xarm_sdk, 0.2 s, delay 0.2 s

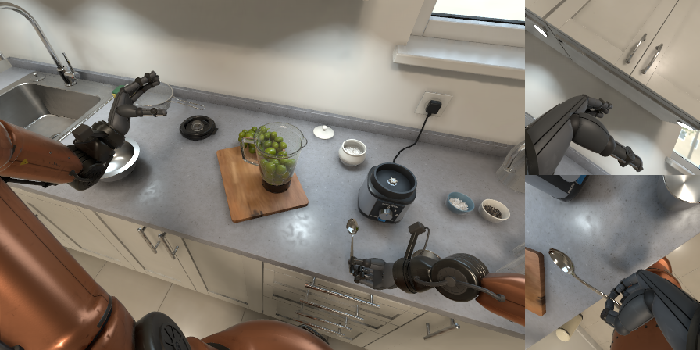R 345 -90 69, 10 97 -21, 6 -22 -97, 0, tips 14 32 90, 16 41 90, 5 38 53, -8 36 47. L 463 383 351, 57 -81 13, -74 -58 -34, 81, tips 13 10 103, 18 -89 104, 3 -89 105, -11 -90 102. Camera 55 23 659, 63 19 -76, 29 -96 0
right.set_servo_cartesian([345.0, -90.4, 69.1, -102.1, -4.3, -4.7])
right.set_gripper_position(0)
right.move_thumb(14.4, 32.2, 89.5)
right.move_index(16.4, 40.9, 90.4)
right.move_middle(5.1, 37.9, 53.1)
right.move_ring(-8.4, 35.7, 47.4)
left.set_servo_cartesian([462.8, 383.0, 350.7, -68.4, -68.6, -165.0])
left.set_gripper_position(850)
left.move_thumb(12.6, 10.3, 103.3)
left.move_index(17.8, -89.0, 104.3)
left.move_middle(3.3, -89.5, 105.3)
left.move_ring(-10.6, -90.1, 102.1)

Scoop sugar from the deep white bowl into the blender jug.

right.set_servo_cartesian([364.9, -75.5, 113.3, -102.0, -0.6, -13.3])
right.set_gripper_position(3)
right.move_thumb(16.7, 45.4, 82.5)
right.move_index(19.4, 29.1, 81.6)
right.move_middle(5.0, 38.0, 53.0)
right.move_ring(-8.3, 35.8, 47.3)
left.set_servo_cartesian([462.8, 383.1, 350.7, -68.4, -68.5, -165.0])
